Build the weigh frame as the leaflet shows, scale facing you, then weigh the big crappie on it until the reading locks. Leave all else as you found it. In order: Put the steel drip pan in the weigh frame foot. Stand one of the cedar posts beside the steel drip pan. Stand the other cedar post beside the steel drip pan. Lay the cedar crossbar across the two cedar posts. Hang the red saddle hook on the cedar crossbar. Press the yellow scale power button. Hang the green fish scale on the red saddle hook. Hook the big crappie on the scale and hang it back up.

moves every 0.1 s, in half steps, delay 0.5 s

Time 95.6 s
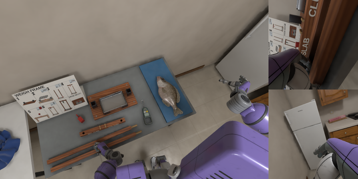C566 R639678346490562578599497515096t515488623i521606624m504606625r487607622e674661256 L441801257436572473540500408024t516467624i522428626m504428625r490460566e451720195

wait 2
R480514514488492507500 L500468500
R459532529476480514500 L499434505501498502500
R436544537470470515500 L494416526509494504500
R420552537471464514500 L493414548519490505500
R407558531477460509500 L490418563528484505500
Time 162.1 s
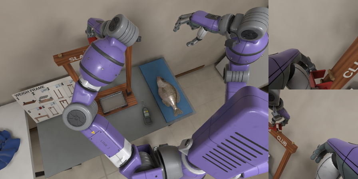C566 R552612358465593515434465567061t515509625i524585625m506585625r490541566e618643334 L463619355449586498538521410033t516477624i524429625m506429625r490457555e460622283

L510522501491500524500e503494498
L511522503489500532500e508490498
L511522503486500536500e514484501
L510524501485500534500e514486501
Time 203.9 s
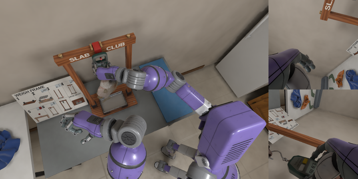C566 R466652349465537586408503461047t523516628i524579626m501577636r490541566e558675340 L454632268435567466569535437070t515496625i523411626m507411625r490460566e499660218

R524498449t495486497m504505494e502494499
R530492444t497491497m503507495
R539486440t498495499i499500500m502510497
R545482437t499497499m501511499
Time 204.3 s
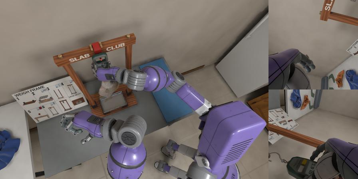C566 R466652347465537586408503461055t522510628i524583626m500578634r490541566e558675339 L454632268435567466569535437070t515496625i523411626m507411625r490460566e498660218

R548480435
R546482439
R532486459t500502501
R512494481t500503501
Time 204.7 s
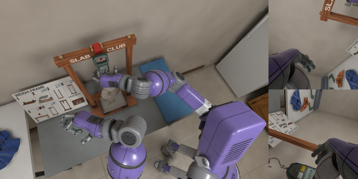C566 R471651338465537586408503461082t516492624i524594626m505583627r490541566e558674339 L454632268435567466569535437070t515496625i523411626m507411625r490460566e499660218

Rt500504501
Rt500504501
Rt500504500
Rt500504500
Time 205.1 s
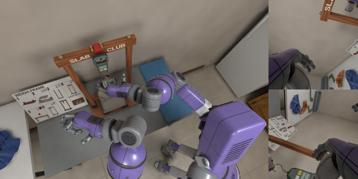C566 R480648325465537586408503461091t515488623i523594626m506594626r490541566e557671337 L454632268435567466569535437070t515496625i523411626m507411625r490460566e498660218

Rt500504500
Rt500503500
hold
hold
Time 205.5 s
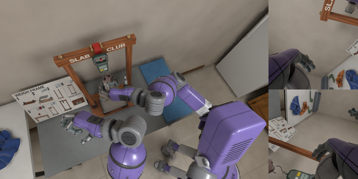C566 R481647323465537586408503461086t515493624i523594626m506594626r490541566e557671336 L454632268435567466569535437070t515496625i523411626m507411625r490460566e498660218

hold
hold
hold
hold
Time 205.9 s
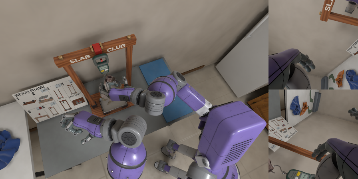C566 R481647323465537586408503461081t515498625i523594626m506594626r490541566e557671336 L454632268435567466569535437070t515496625i523411626m507411625r490460566e499660218

hold
hold
hold
hold
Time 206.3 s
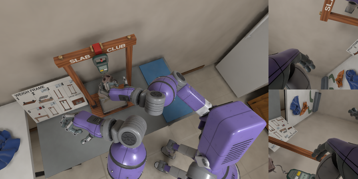C566 R481647323465537586408503461080t515499625i523594626m506594626r490541566e557671336 L454632268435567466569535437070t515496625i523411626m507411625r490460566e498660218

hold
hold
hold
hold
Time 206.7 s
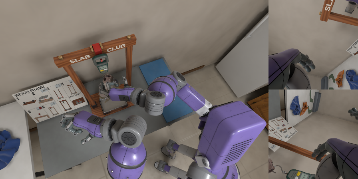C566 R481647323465537586408503461080t515499625i523594626m506594626r490541566e557671336 L454632268435567466569535437070t515496625i523411626m507411625r490460566e498660218

hold
hold
hold
hold
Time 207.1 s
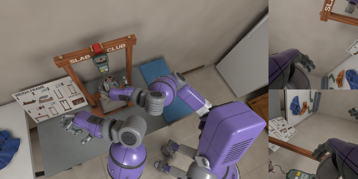C566 R481647323465537586408503461080t515499625i523594626m506594626r490541566e557671336 L454632268435567466569535437070t515496625i523411626m507411625r490460566e498660218

hold
hold
hold
hold
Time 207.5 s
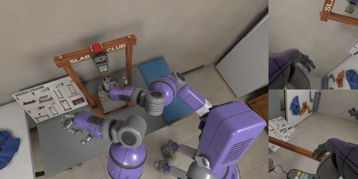C566 R481647323465537586408503461080t515499625i523594626m506594626r490541566e557671336 L454632268435567466569535437070t515496625i523411626m507411625r490460566e498660218

hold
hold
hold
hold
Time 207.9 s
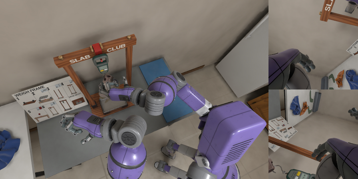C566 R481647323465537586408503461080t515499625i523594626m506594626r490541566e557671336 L454632268435567466569535437070t515496625i523411626m507411625r490460566e498660218

hold
hold
hold
hold
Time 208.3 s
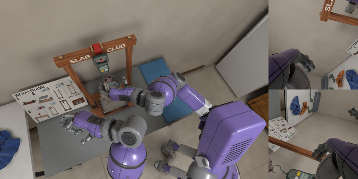C566 R481647323465537586408503461080t515499625i523594626m506594626r490541566e557671336 L454632268435567466569535437070t515496625i523411626m507411625r490460566e498660218

hold
hold
hold
hold
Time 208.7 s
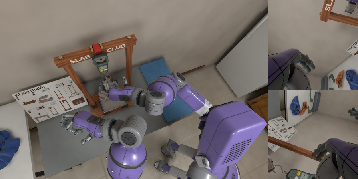C566 R481647323465537586408503461080t515499625i523594626m506594626r490541566e557671336 L454632268435567466569535437070t515496625i523411626m507411625r490460566e498660218

hold
hold
hold
hold
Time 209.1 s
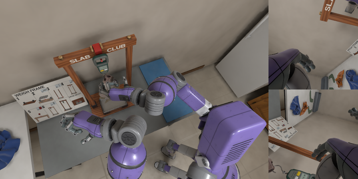C566 R481647323465537586408503461080t515499625i523594626m506594626r490541566e557671336 L454632268435567466569535437070t515496625i523411626m507411625r490460566e498660218

hold
hold
hold
hold
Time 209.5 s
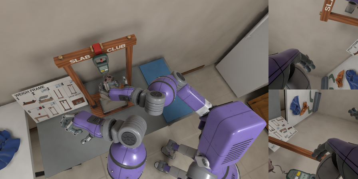C566 R481647323465537586408503461080t515499625i523594626m506594626r490541566e557671336 L454632268435567466569535437070t515496625i523411626m507411625r490460566e498660218

hold
hold
hold
hold
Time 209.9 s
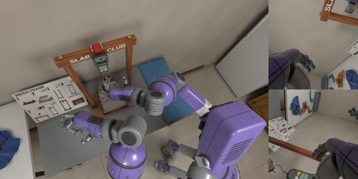C566 R481647323465537586408503461080t515499625i523594626m506594626r490541566e557671336 L454632268435567466569535437070t515496625i523411626m507411625r490460566e498660218

hold
hold
hold
hold
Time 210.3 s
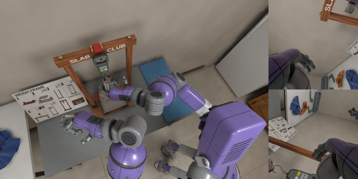C566 R481647323465537586408503461080t515499625i523594626m506594626r490541566e557671336 L454632268435567466569535437070t515496625i523411626m507411625r490460566e498660218

hold
hold
hold
hold
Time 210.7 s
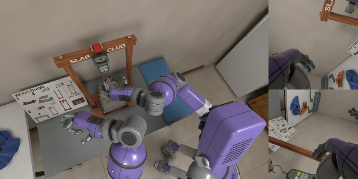C566 R481647323465537586408503461080t515499625i523594626m506594626r490541566e557671336 L454632268435567466569535437070t515496625i523411626m507411625r490460566e498660218

done
